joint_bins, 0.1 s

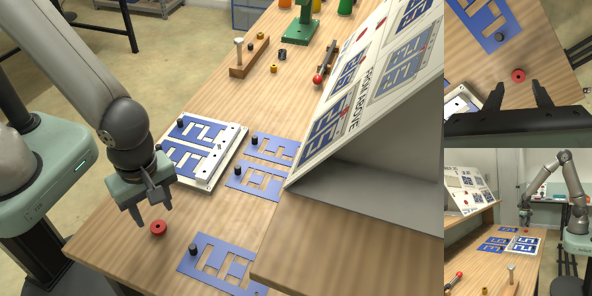R joints -20 18 -17 126 9 38 -155, 434 32 66, -1 0 -100, -49 -87 0, 51. Torso joints 432. Base. Camera 745 -244 600, -34 63 -70, 91 42 -6

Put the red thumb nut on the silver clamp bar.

129 131 129 129 130 124 127 118 128 128 128 128
